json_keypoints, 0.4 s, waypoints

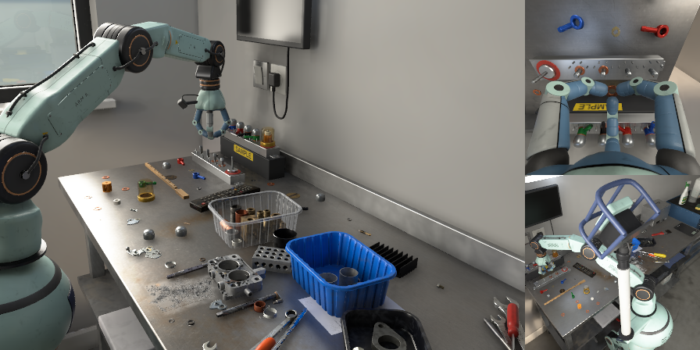R 553 331 96, 1 0 -100, 51 86 1, 15, tips 0 -16 132, 13 7 133, -13 7 133. Base. Camera -69 -972 488, 49 80 -34, 85 -52 1
{"arm": {"points": [551.3, 331.3, 216.1, 543.9, 316.5, 96.0, 561.4, 346.2, 96.2], "thumb": [0.0, -16.2, 132.2], "index": [13.4, 7.1, 132.6], "middle": [-12.6, 7.2, 132.9]}, "base": [0.0, 0.0, 0.000]}

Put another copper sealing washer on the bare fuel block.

{"arm": {"points": [547.9, 361.8, 180.8, 544.5, 354.0, 60.7, 554.6, 371.3, 60.9], "thumb": [0.0, -14.1, 131.0], "index": [8.2, 4.6, 129.4], "middle": [-7.6, 4.5, 129.4]}, "base": [0.1, 0.1, 0.000]}
